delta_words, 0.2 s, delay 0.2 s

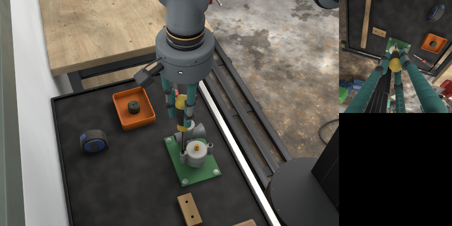R 17 570 454, 0 100 -1, -98 0 18, 31. Base. Camera 1775, -2 78 62, 100 2 0

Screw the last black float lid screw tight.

R down 2 cw 55 close 31
